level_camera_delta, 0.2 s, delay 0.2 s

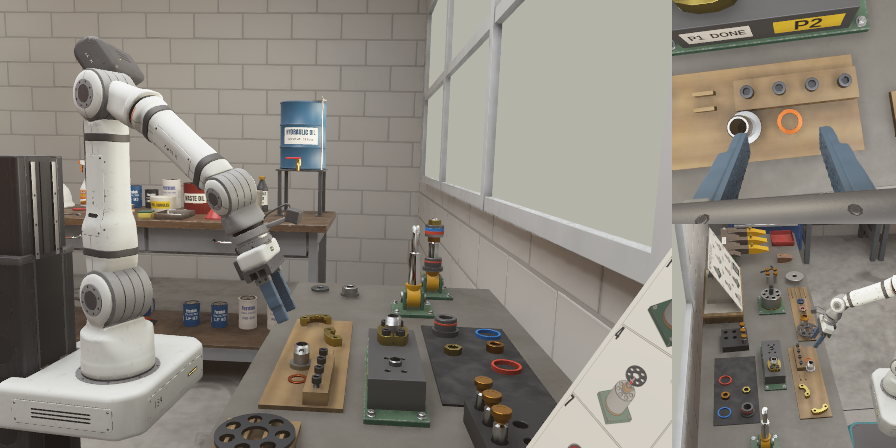R -83 264 876, 42 90 -4, -10 0 -100, 56. Base. Camera 397, 0 13 99, 100 -2 0

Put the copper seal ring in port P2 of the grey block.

R500539500 B500500500
